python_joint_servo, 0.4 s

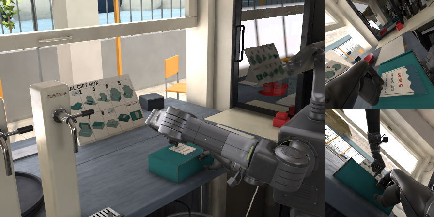R joints 33 25 -78 126 -57 -95 70, 420 -65 50, 83 -15 -54, 55 -1 84, 19, tips 15 30 125, 21 63 126, 4 64 125, -13 64 121, -27 66 110. L joints 104 10 -122 62 -11 34 113, 571 -81 87, 6 -28 -96, -22 93 -28, 0, tips 21 -44 80, 18 -46 124, 6 -43 75, -10 -40 66, -22 -38 60. Torso joints 380. Base. Camera -267 1144 729, 56 -77 -31, -81 -59 -2
right.servo_j([0.577, 0.439, -1.367, 2.207, -0.987, -1.651, 1.230])
right.gripper.move(0.019)
right.move_thumb(0.015, 0.030, 0.125)
right.move_index(0.021, 0.063, 0.126)
right.move_middle(0.004, 0.064, 0.125)
right.move_ring(-0.013, 0.064, 0.121)
right.move_little(-0.027, 0.066, 0.110)
left.servo_j([1.822, 0.171, -2.137, 1.087, -0.197, 0.598, 1.979])
left.gripper.move(0.000)
left.move_thumb(0.021, -0.044, 0.080)
left.move_index(0.018, -0.046, 0.124)
left.move_middle(0.006, -0.043, 0.075)
left.move_ring(-0.010, -0.040, 0.066)
left.move_little(-0.022, -0.038, 0.060)
torso.move(0.380)
base.move(0.000, 0.000, 0.000)

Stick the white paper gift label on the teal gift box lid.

right.servo_j([0.574, 0.444, -1.364, 2.194, -0.985, -1.639, 1.246])
left.servo_j([1.840, 0.197, -2.150, 1.168, -0.204, 0.547, 1.989])
left.move_thumb(0.021, -0.045, 0.080)
left.move_index(0.016, -0.051, 0.126)
left.move_ring(-0.009, -0.040, 0.066)
